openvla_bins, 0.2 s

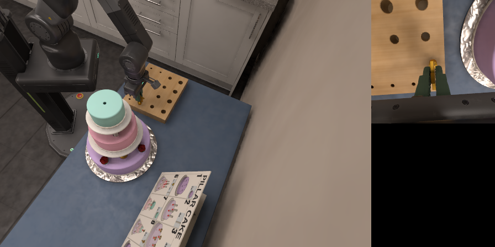R -195 -110 929, -10 47 88, -40 79 -47, 8. Base. Camera 869, 11 -47 -88

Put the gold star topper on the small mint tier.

128 128 128 128 128 128 1 128 128 128
